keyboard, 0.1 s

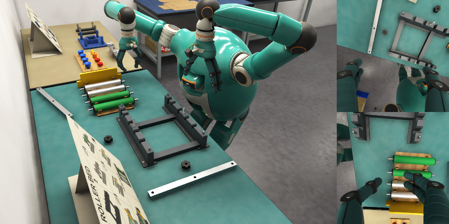R -168 566 1207, 0 100 0, -84 0 -54, 47, tips 0 -33 146, 12 31 147, -12 31 147. L 122 450 865, 0 100 0, -65 0 76, 126, tips 0 75 145, 12 -74 147, -12 -74 147. Base. Camera 765, 1 56 83, 100 -2 0

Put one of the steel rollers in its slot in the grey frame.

R> a6 f5 w3 e4
